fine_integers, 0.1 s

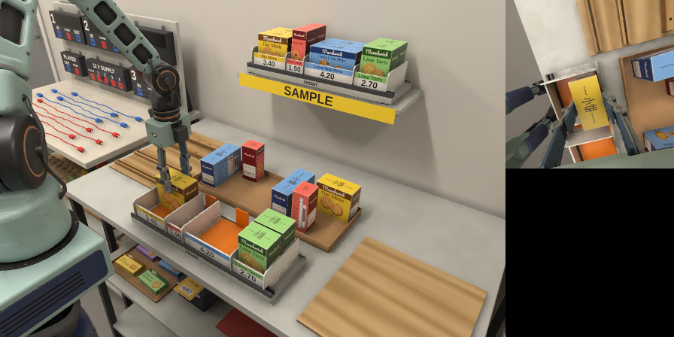R 429 117 115, 1 -1 -100, 100 2 1, 54. Base. Camera -111 -559 665, 67 52 -52, 61 -79 -1
42945,11705,11512,21920,22305,24,5372,0,0,0

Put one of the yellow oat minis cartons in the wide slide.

42950,11702,11512,21917,22303,22,6872,-2,22,0
